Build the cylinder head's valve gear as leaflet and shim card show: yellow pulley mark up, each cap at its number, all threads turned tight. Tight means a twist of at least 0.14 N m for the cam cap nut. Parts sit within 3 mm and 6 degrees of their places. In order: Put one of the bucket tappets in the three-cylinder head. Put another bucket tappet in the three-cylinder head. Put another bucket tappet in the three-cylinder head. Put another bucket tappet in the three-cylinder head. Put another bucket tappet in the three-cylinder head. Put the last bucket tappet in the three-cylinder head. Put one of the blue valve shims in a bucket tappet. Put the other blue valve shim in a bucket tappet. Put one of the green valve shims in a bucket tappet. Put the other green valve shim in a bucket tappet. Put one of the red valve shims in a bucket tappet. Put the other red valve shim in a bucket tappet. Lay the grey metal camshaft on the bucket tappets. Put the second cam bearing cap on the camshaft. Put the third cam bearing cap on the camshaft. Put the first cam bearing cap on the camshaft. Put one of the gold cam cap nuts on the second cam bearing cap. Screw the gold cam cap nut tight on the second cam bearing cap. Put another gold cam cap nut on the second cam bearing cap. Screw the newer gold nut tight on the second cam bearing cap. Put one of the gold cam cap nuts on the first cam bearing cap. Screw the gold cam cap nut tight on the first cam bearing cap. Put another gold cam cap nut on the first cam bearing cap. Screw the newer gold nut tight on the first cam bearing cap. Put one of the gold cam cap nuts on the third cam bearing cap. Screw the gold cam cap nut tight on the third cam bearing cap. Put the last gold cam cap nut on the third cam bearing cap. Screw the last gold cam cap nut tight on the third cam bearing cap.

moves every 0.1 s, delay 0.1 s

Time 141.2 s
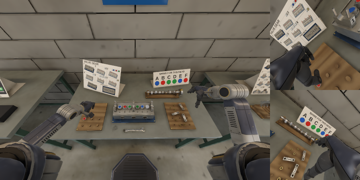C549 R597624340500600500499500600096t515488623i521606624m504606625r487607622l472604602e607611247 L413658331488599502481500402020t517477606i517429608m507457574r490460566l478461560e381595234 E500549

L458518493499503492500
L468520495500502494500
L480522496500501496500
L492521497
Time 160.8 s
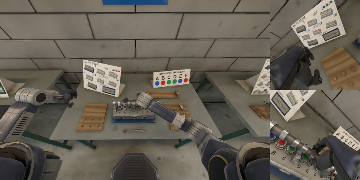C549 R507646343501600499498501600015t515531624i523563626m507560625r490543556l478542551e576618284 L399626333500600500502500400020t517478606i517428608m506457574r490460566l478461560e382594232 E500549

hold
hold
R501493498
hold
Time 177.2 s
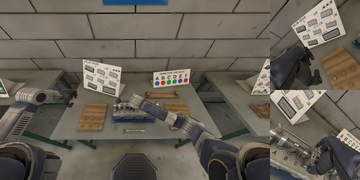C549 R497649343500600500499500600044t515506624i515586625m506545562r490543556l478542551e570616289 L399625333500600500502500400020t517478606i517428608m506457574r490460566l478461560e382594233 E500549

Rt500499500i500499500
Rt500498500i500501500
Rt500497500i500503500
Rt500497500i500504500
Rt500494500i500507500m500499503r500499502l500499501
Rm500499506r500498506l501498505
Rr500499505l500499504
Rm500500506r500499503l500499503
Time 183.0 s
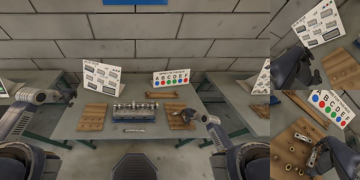C549 R602678331500600500495500600054t515500624i515593626m506544574r490541565l479539559e599617229 L399625333500600500502500400020t517478606i517428608m506457574r490460566l478461560e381594233 E500549

Rt500505500i500496500
Rt500505500i500496500
Rt500505500i500496500
Rt500499500i500496500
Rt501503500
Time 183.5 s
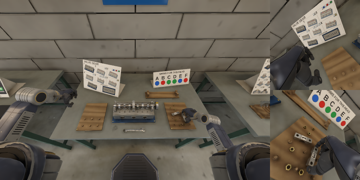C549 R602678331500600500495500600044t515507624i515588625m506544574r490541565l479539559e599617229 L399625333500600500502500400020t517478606i517428608m506457574r490460566l478461560e381594233 E500549

Rt501508500i501493500m500500498r500500498l500501498
Rt501513500i501490500m500500497r500500497l501500497
R500498499t500512500m500500497l501501497
R500492499t500513500i501488500m500500497r499500497l501501497
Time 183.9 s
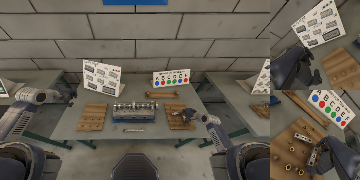C549 R602678331500600500495500600042t515508624i515586625m506544572r490541564l479539558e599617228 L399625333500600500502500400020t517478606i517428608m506457574r490460566l478461560e381594233 E500549

R500485499m500500497r499500497
R495478500t500512499m500500497l500500498
R488473502m500500497r500501497l500500498e506495501
R477472504
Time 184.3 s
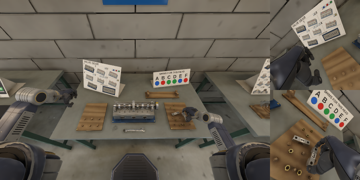C549 R601672331500600500495500600042t515508625i515586626m506544568r490541560l479540555e600616228 L399625333500600500502500400020t517478606i517428608m506457574r490460566l478461560e381594233 E500549

R466473505m500500497r500501497l500501498
R460473507
R459473507500501500500
R459473507m500501498r500501499l500501499
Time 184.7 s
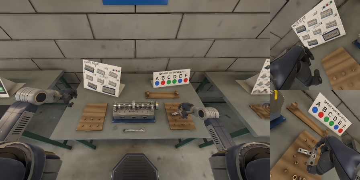C549 R588660334500600500495500600042t515508624i515586626m506544565r490542557l478541552e600617231 L399625333500600500502500400020t517478606i517428608m506457574r490460566l478461560e381594234 E500549

R459473507
R459473507e501502529
R459473507e501500533
R459474507500501500500e499498537
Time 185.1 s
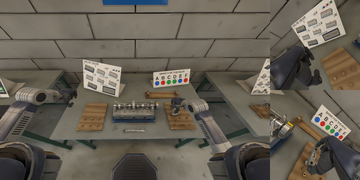C549 R570648337500600500496500600042t515508624i515586626m506545563r490542556l478542551e599619241 L399625333500600500502500400020t517478606i517428608m506457574r490460566l478461560e381594233 E500549

R458474507e498496541
R457475507e496494544
R458478507e493493546
R459483507500501500500e490492544
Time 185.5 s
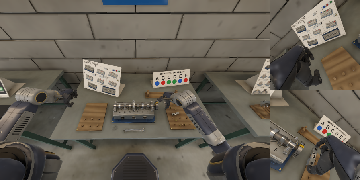C549 R551637340500600500497500600042t515508624i515586626m506545563r490542556l478542551e598618259 L399625333500600500502500400020t517478606i517428608m506457574r490460566l478461560e381594233 E500549

R463490506e487493537
R472500505e488498522
R482510502t502511500r500501499e491503508
R492515500e495505497
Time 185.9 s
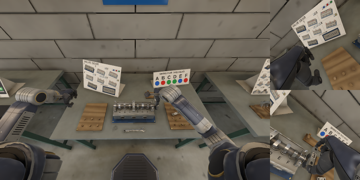C549 R535633343501600500498500600042t515508624i515586626m506545563r490542556l478542551e593615274 L399625333500600500502500400020t517478606i517428608m506457574r490460566l478461560e382594233 E500549

R498516499e497506492
R501509499e499504494
R501503499e500502498
Re501500500
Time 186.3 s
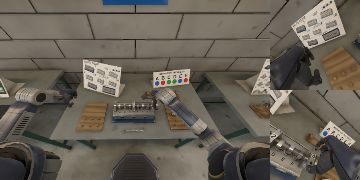C549 R533639344500600500498500600043t516508625i515586626m506545563r490543556l478542551e591617272 L399625333500600500502500400020t517478606i517428608m506457574r490460566l478461560e381594233 E500549

hold
hold
R501502498501499501500
R502505498t500512499
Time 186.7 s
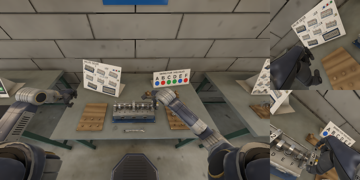C549 R533640344500600500498500600043t516508625i515586626m506545563r490543556l478542551e591617272 L399625333500600500502500400020t517478606i517428608m506457574r490460566l478461560e382594233 E500549

R502507498
R501506498
hold
R501501499
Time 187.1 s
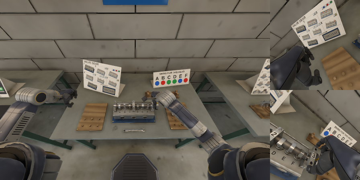C549 R533642343500600500497500600042t516508624i515586626m506545563r490543556l478542551e591619269 L399625333500600500502500400020t517478606i517428608m506457574r490460566l478461560e381594233 E500549

hold
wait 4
R501499499
hold
hold
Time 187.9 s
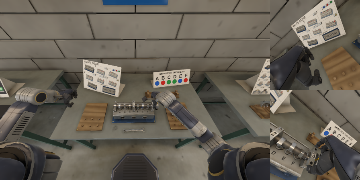C549 R533643343500600501497499600042t516508624i515586626m506545563r490543556l478542551e591619269 L399625333500600500502500400020t517478606i517428608m506457574r490460566l478461560e381594233 E500549

R501505499
R501511499
R501513499
R501512498
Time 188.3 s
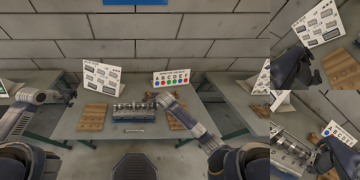C549 R533646343500600501497499600042t516508624i515586626m506545563r490543556l478542551e591620268 L399625333500600500502500400020t517478606i517428608m506457574r490460566l478461560e382594233 E500549

R501507499
hold
R501500499
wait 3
Rt499506500i500494500
Rt501500500i500499500
Rt500498500i500502500
Rt500497500i500503500
Rt500497500i500504500
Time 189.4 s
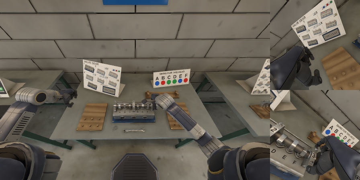C549 R533648343500600501497499600045t516506624i515588626m506545563r490543556l478542551e590621266 L399625333500600500502500400020t517478606i517428608m506457574r490460566l478461560e382594233 E500549

Rt500493500i500506500m500499503r500499502l500499501
Rt499494500i500504500m500499507r500496503l501498505
Rm500498507r500499505l500499503
Rm500500506r500499503l501498503
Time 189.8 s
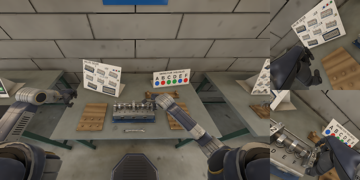C549 R533648343500600501497499600054t516500624i515594626m506544568r490540558l478540554e590621266 L399625333500600500502500400020t517478606i517428608m506457574r490460566l478461560e381594233 E500549

Rm500500505r500501505l501498503
R500496499
R501491499r500501503
R501484499r500500502l500500501
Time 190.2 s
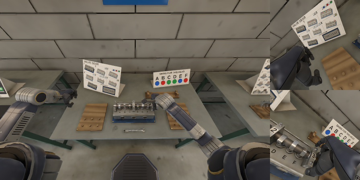C549 R533647343499600501497499600054t515499624i515594626m506543574r490541564l479538557e590621266 L399625333500600500502500400020t517478606i517428608m506457574r490460566l478461560e381594233 E500549

R501477499l500500501e505491514
R501476499e505490515
R501481499r500499501l500501501e503493512
R500489499
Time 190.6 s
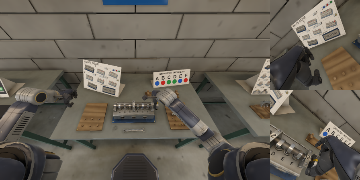C549 R533638343499600501497499600054t515499624i515594626m506543574r490541565l479538558e592618271 L399625333500600500502500400020t517478606i517428608m506457574r490460566l478461560e381594233 E500549

hold
hold
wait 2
R509500498500499500500t500505500i500497500
R519500498500497500500t500512500i500489500
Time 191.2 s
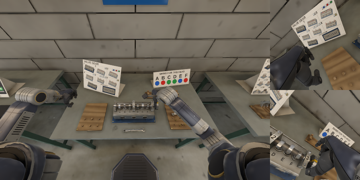C549 R533636343500600501497499600054t515499624i515594626m506543574r490540566l479539559e592617272 L399625333500600500502500400020t517478606i517428608m506457574r490460566l478461560e381594233 E500549

R530503497500496500500t500512500i500489500
R539508496500495500500t500512500i500489500e516500468
R544513496500494500500t500511500i500489500e516499463
R546518496500493500500t500510500i500488500e513499463
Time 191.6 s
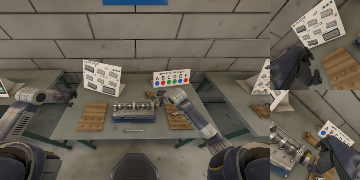C549 R545638343500600500492500600035t515512624i515582626m506543574r490540566l479539559e597617262 L399625333500600500502500400020t517478606i517428608m506457574r490460566l478461560e382594233 E500549

R545522496500493500500t500509500i500494500e510499465
R543524496500493500500t500502500i500494500e508497470
R542525496500493500500t500503500e507496475
R542526496500494500500i500496499e507495479
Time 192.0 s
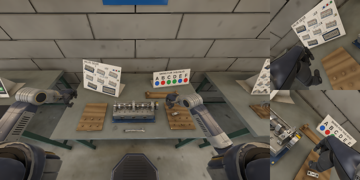C549 R564648342500600500481500598020t515523624i515571626m506543574r490540566l479539559e602617247 L399625333500600500502500400020t517478606i517428608m506457574r490460566l478461560e381594233 E500549

R540526496500494500500t501512498i501488497m500500498r500500498l500500499
R537526496500494500500t500502500i499500500m500500501r499500500l500500501
R529527497500496499500m500500501r500500501
R519526498500498499500i499506501r500500501
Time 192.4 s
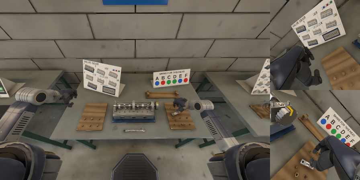C549 R582659340499600500472500596008t516529624i516562624m507543573r490540565l478539559e604614240 L399625333500600500502500400020t517478606i517428608m506457574r490460566l478461560e381594233 E500549

R508522498
R502517499
R501510499
hold
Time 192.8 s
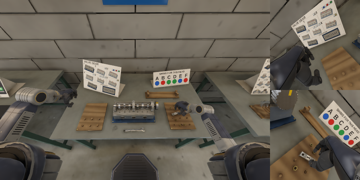C549 R587669340500600500470500595015t515526624i515568625m507543574r490540566l478539560e603616239 L399625333500600500502500400020t517478606i517428608m506457574r490460566l478461560e381594233 E500549

hold
hold
R499507499500499501500
R498516499
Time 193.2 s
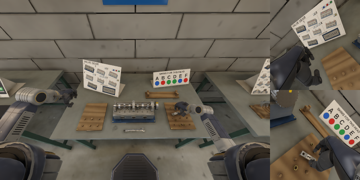C549 R587671340500600500470500595015t515526624i515568625m507543574r490540566l478539560e602616239 L399625333500600500502500400020t517478606i517428608m506457574r490460566l478461560e381594233 E500549

R498518499e496503500
R499516499e497502500
R500509499e498502500
R500503499e499501500
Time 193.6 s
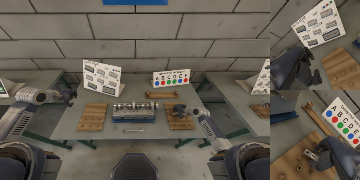C549 R586678340499600500469500595015t515526624i515568625m507543574r490540566l478539560e601617239 L399625333500600500502500400020t517478606i517428608m506457574r490460566l478461560e381594233 E500549

hold
hold
Rt500505500i500496500
Rt500506500
R500499499i500495500
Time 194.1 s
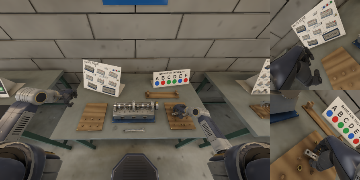C549 R586678340499600500469500595012t515528625i515566625m507543574r490540566l478539560e601618239 L399625333500600500502500400020t517478606i517428608m506457574r490460566l478461560e381594233 E500549

Rt500505500i500495500
Rt500505500i501495500
Rt500501500i500499500
Rt500505498i501494498m500500499r500500499l501500499
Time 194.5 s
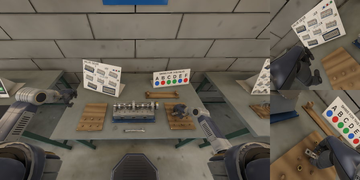C549 R586678340499600500469500595006t515532625i515562626m507543574r490540566l478539560e601618239 L399625333500600500502500400020t517478606i517428608m506457574r490460566l478461560e381594233 E500549

Rt501511496i502489496m500500497r500500497l501500497
R500498499t501515495i502486495
R500491499m500500497r500500497l501500497
R501484499m500500497r500500497l501500497
